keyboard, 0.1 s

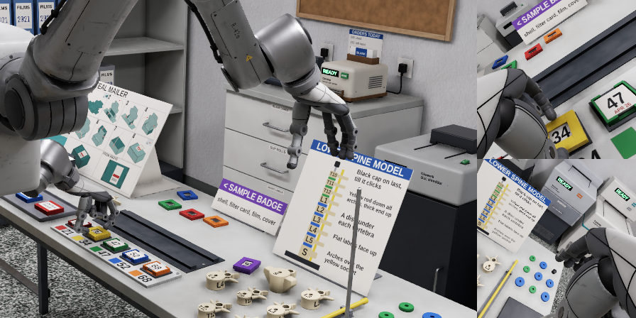R 152 381 1306, 0 100 0, 77 0 64, 104, tips 9 -10 133, 25 112 135, 7 113 135, -11 113 131. L -319 760 1827, 8 99 -7, -77 2 -64, 26, tips 15 -20 121, 17 -75 122, 7 -48 68, -11 -46 60. Base. Camera 782, 1 29 96, 100 -5 0

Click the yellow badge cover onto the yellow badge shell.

R> d1 w1 L> r4 x15
